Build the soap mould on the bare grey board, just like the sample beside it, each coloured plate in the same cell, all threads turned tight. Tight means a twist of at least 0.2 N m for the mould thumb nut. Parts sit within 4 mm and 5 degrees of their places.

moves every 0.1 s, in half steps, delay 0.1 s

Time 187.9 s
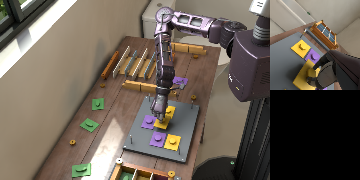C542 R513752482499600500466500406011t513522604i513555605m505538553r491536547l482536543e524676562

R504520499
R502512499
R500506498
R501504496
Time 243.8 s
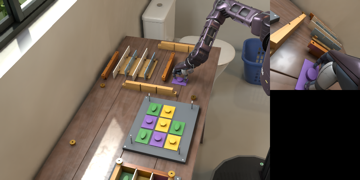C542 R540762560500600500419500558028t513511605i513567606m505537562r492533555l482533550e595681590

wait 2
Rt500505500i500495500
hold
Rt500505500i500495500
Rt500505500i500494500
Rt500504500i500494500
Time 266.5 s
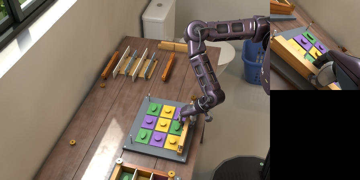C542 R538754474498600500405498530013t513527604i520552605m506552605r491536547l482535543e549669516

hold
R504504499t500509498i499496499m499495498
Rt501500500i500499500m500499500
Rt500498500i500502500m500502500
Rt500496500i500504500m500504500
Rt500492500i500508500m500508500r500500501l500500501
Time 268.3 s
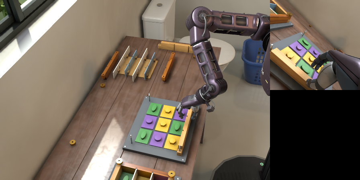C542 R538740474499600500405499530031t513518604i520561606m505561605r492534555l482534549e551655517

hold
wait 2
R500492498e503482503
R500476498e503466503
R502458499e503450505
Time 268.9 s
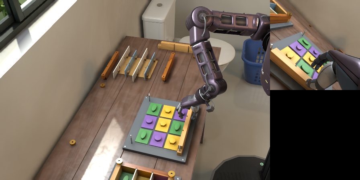C542 R538740474499600500405499530031t513518604i520561606m506561605r492534555l481534549e552654517

R502448499e503440505
R502450499e503442505
R500456498e503448505
R500464500e501454502
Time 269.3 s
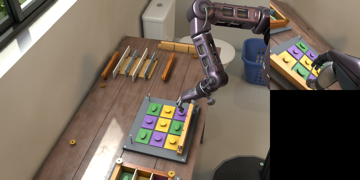C542 R538729474499600500405499530031t513518604i520561606m506561605r492534555l482534549e552643517

R500464500e501452502
R502470499e500456500
R502484499e499470498
R502496499
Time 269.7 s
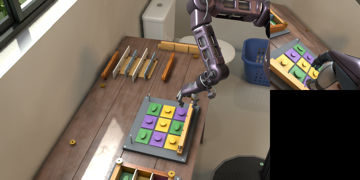C542 R538722474499600500405499530031t513518604i520561606m506561605r492534555l482534549e552637517

hold
hold
hold
hold
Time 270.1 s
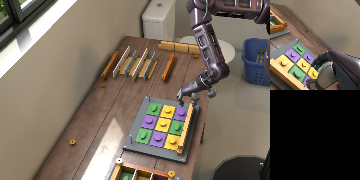C542 R538722474499600500405499530031t513518604i520561606m506561605r492534555l482534549e551636517

R491480510
R477466527
R457476557500504500500
R445504581500508500500e509484580
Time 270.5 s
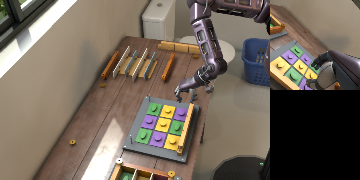C542 R535718477499600500405499530031t513518604i520561606m506561605r492534555l482534549e552633520

R437520598500510500500e509506591
R440524603500512500500e512520602
R448524604500514502500
R455524606500516502500
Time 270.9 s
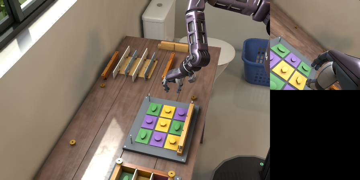C542 R523721497499600500407499537031t513518604i520561606m506561605r492534555l482534549e554635537

R461522608500518500500
R467522609502520500500e532526588
R472522613502524500500e539540594
R480522616502526500500e541540584
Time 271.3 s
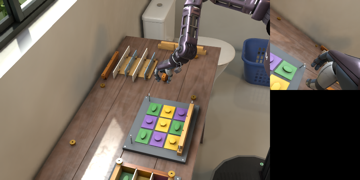C542 R516725519499600500412499548031t513518604i520561606m506561605r492534555l482534549e558640554

R486522616500526500500e545534575
R493520614500528502500
R499520613500530502500
R503518614502532500500e545524552
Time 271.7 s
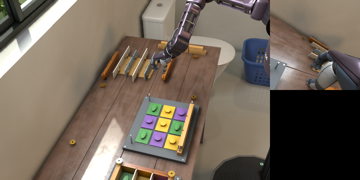C542 R513729542499600500423499564031t513518604i520561606m506561605r492534555l482534549e567648569

R509520615502534500500
R515522615500534500500
R522520612500536500500
R528520612500538500500
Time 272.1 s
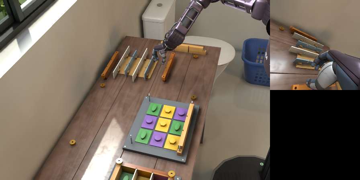C542 R516734569499600500443500582031t513518604i520561606m506561605r492534555l482534549e578654581

R534520611502540500500
R539520610502540500500
R544518608500542500500
R548518607500544500500
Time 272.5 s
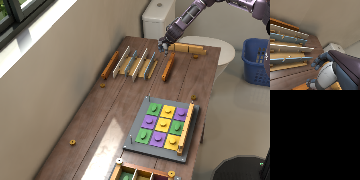C542 R523737591499600500467500595031t513518604i520561606m506561605r492534555l482534549e586657586

R555520604500546500500
R560520601502546500500
R564518598502548500500
R566518592500548500500
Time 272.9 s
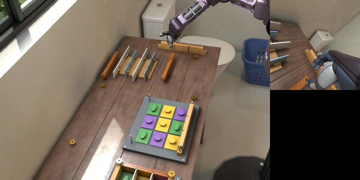C542 R533741609499600500495500600031t513518604i520561606m506561605r492534555l482534549e591660589

R571522589500548498500e517508508
R570528583500546498500
R552538558500534500500
R532546530500520500500
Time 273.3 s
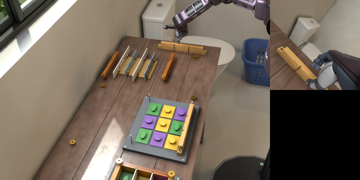C542 R547746627500600500527500596031t513518604i520561606m506561605r492534555l482534549e594662590

R512534509502508500500
hold
hold
R500500498500500500500
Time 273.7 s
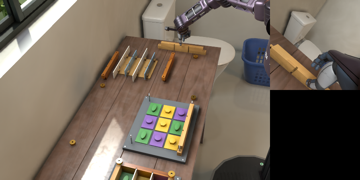C542 R550751629500600500533500595031t513518604i520561606m506561605r492534555l482534549e593666589

hold
hold
R500520498
R503540497500502500500
R503544497
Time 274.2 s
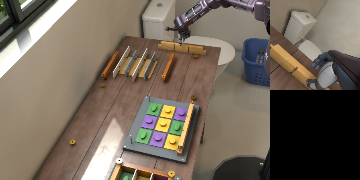C542 R550752630500600500533500595031t513518604i520561606m506561605r492534555l482534549e593667589

R500532498
R500518498
hold
hold
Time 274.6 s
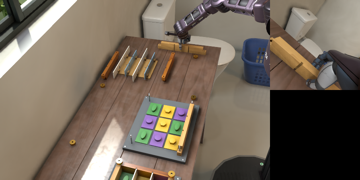C542 R550759629500600500534500594031t513518604i520561606m506561605r492534555l482534549e590672586

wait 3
R500500500
hold
R499500498
hold
R500500498
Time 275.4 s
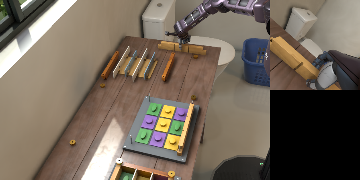C542 R550759629500600500533500594031t513518604i520561606m506561605r492534555l482534549e590672586

hold
Rt500511500i499488500m500488500l501499501
Rt500504499i499497499m500498499l501499500
Rt500503500i500495499m500496499l501500500
Rt500503500i500495500m500495500
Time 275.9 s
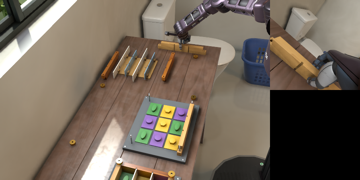C542 R550759629500600500533500594018t513524604i520555606m506555605r492534556l482533550e590672586

Rt500502500i500496500m500496500
Rt500503500i500495500m500495500
Rt500503499i500497499m500499499
Rt501510497i499495498m499496498r500500498l500500499
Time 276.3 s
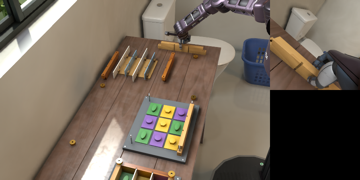C542 R550759629500600500533500594016t513524604i520552606m506553605r492534556l482533550e590672586

Rt502517495i498492497m499493497l500500498
Rt502517494r500500497
Ri499491497m500492497l501500498
Rr500500498l501500498
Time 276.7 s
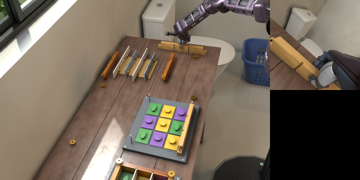C542 R550759629500600500533500594013t513526604i519552605m505552605r492534553l482533548e590672586

Rr500500498
Rt501516495r500500498l500500498
hold
R500496498r500500498l500500498
R499470496500498500500
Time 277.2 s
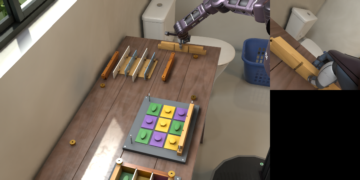C542 R550759629500600500533500594013t513526604i520551605m506552605r492533550l482533545e590672586

R492442490500494500500
R477424470500478500500r500501498l500501499
R460426447500462500500
R442448424500448500500
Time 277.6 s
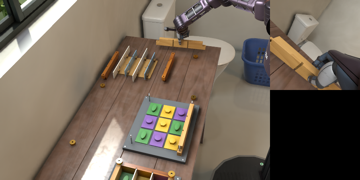C542 R547747626500600500524500597013t512526604i520551605m506552605r492534548l482534544e594665590

R434472410500442500500
R429488402500440500500
R432492401500444500500
R435492397500446500500
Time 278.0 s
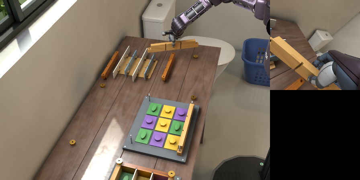C542 R534742609500600500485500599013t512526604i520551605m506552605r492534548l482534543e594661591

R437492396500448500500e467492484
R439492394500450500500e460488478
R441492395500454500500e459490475
R444492392500456502500e459490473
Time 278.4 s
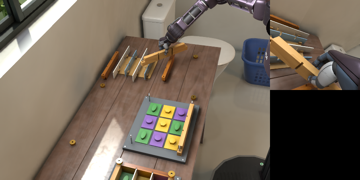C542 R521740588500600501452500588013t512526604i520551605m506552605r492534548l482534543e587660587

R449494391500458502500
R449490389500460502500
R453492390500464500500
R455490388500466500500e453490457
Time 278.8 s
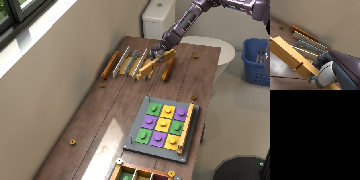C542 R510738567499600501429499570013t512526604i520551605m506552605r492534548l482534543e578660581

R458492387500468500500e452492453
R460490387500472502500e453492449
R464492386500474500500e456498446
R467490385500476500500e455492440
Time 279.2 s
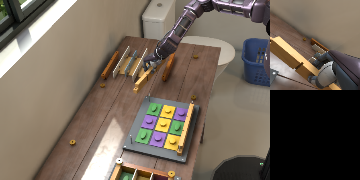C542 R500736542499600501415499552013t512526604i520551605m506552605r492534548l482534543e566660568

R469494383500478500500e458494436
R471492382500480502500e459500432
R474490380500482502500t503516494r500501499l500501499e464498429
R477492383498486500500e465500423
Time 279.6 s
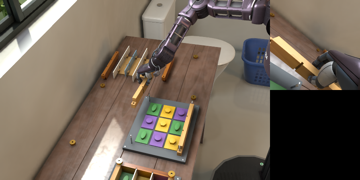C542 R493735519499600501408499539013t512526604i520551605m506552605r492534548l482535543e557661554

R480490382500488500500e469500418
R483496385500490500500e475502418
R487496394500492502500
R492510422
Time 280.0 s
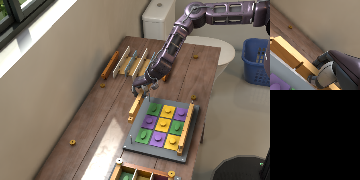C542 R489733499500600500406500533013t513526604i520551605m506551605r492535547l482535542e552662541

R498524450500498500500
R499526477
R500520490
R500512498
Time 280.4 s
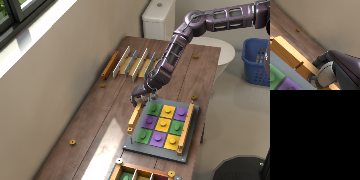C542 R489737490500600500405500532013t513526604i520551605m506551605r492535547l482535542e551666531

R500510498
hold
hold
R502500499
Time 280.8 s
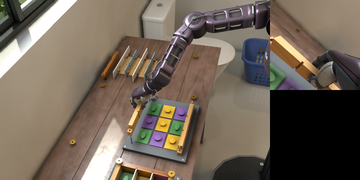C542 R488739490500600500405500532013t513526604i520551605m506551605r492535547l482535542e551667530

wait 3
R502500499501500502500
R502502499503500503500
R502508500t501516495r499501500
R502514499
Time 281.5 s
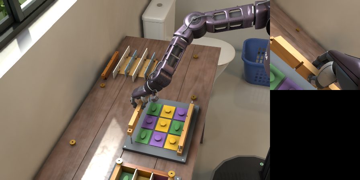C542 R488739490498600501405498532013t513526604i520551605m506551605r492535547l482535542e551667530

R502514499
R502510499
R502510499
R502510499
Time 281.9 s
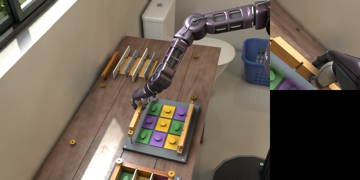C542 R489741490498600502405498532013t513526604i520551605m506551605r491536547l482535542e551669529

hold
hold
hold
R500502498
R499504498
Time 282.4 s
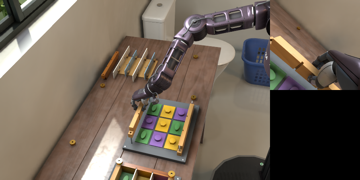C542 R489742490498600502405498532013t513526604i520551605m506551605r491536547l482535542e551670529

R499514498
R498526500
R500534500500502500500
R500538500e501514486
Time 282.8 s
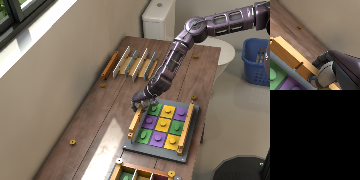C542 R488746490499600502405498532013t513525604i520551605m506551605r491536547l482535542e551672528

R500538498500500500500
R500534498
R500528498
R500520498
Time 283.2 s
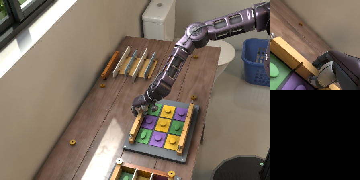C542 R488753490499600501405499532013t513525604i520551605m506551605r491536547l482535542e552676525

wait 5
Rt501509498i499496499m500496499
Rt500501500i500499500m500499500
Rt500498500i500502500m500502500
Rt500496500i500504500m500504500
Rt500493500i500510500m500510500r500500501l500500501
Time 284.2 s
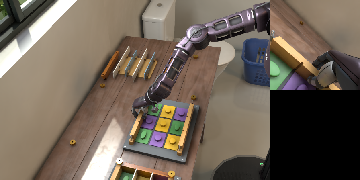C542 R488754490499600502405498532017t513523604i520552605m506552605r491536547l482535542e553678524

Rt500493500r500497503l500498504
Rt500497500i500505500m500505500r500498505l500499503
Rr500499503l501498505
R500488498r500500502l500500503
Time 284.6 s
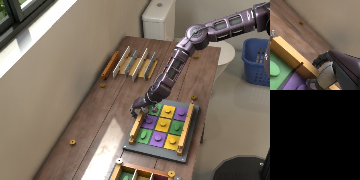C542 R488754490499600502405498532031t512517604i520561605m506561605r491534551l481534546e553678524

R500460498r500500502
R500436500l500500501
R502428499r500500502l501500501e489442528
R502442499e491450518
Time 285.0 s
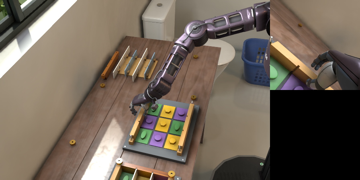C542 R488746490499600502405498532031t513517604i520561605m506561605r491534553l481533548e551671528

R502472499r500500502
Rl500500501
hold
hold
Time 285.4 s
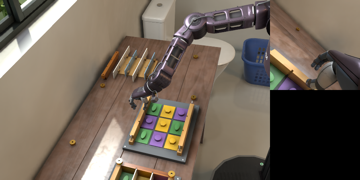C542 R488740490499600502405498532031t513517604i520561605m506561605r491534555l482533550e551668529

Rl501499500
hold
hold
R503502497
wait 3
B500497503
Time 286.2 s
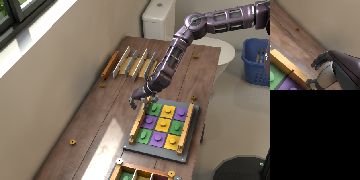C542 R488740490499600502405498532031t513517604i520561605m506561605r491534555l482533550e551668529

B500490511
B499479523
B499467536
B499457547
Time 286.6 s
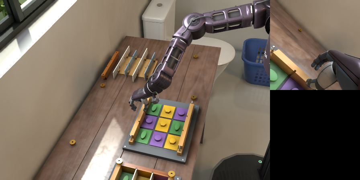C542 R488740488499600502404498528031t513517604i520561605m506561605r491534555l482533550e550668530

B500449555
B500443562
B500438567
B500437569
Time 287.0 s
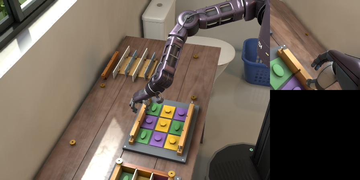C542 R490740485498600501401498512031t513517604i520561605m506561605r491534555l482533550e544668535

B500438568
B500441565
B500446558
B500453551
